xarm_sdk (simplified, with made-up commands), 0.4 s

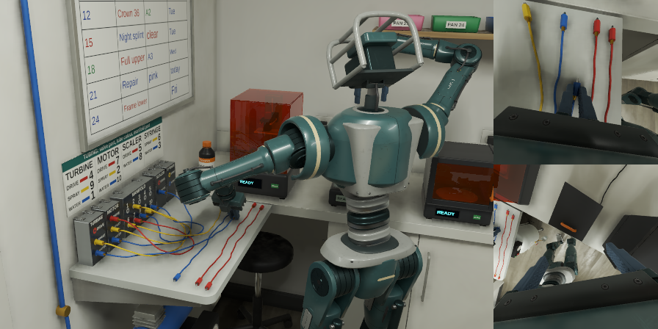R 334 -250 427, 0 0 -100, 0 -100 0, 110. L 411 258 18, 33 -38 -86, -76 -65 0, 12. Base. Camera -1064 913 773, 85 -41 -33, -42 -91 2
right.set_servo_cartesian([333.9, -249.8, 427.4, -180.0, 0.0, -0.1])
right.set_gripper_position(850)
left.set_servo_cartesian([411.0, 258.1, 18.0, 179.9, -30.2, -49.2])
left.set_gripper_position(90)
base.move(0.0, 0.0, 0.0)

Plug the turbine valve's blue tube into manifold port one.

right.set_servo_cartesian([333.7, -249.8, 427.5, -180.0, 0.0, -0.1])
left.set_servo_cartesian([409.6, 292.5, 97.9, 180.1, -30.3, -32.3])
left.set_gripper_position(0)
